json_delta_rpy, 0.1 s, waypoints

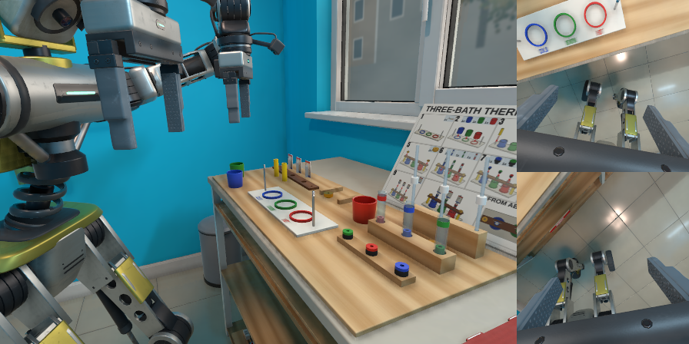R 351 -198 290, 0 0 -100, 0 -100 0, 110. L 386 117 279, 0 0 -100, 0 -100 0, 110. Base. Camera 521 -516 325, -16 95 -26, 99 15 -5

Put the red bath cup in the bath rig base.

{"right": {"position": {"x": 1.0, "y": 1.2, "z": -0.3}, "rotation": {"roll": -0.1, "pitch": 0.0, "yaw": 0.0}}, "left": {"position": {"x": 0.7, "y": 0.3, "z": -0.1}, "rotation": {"roll": -0.1, "pitch": 0.0, "yaw": 0.0}}, "base": {"forward": 3.6, "left": -0.1, "turn_left": 0.9}}
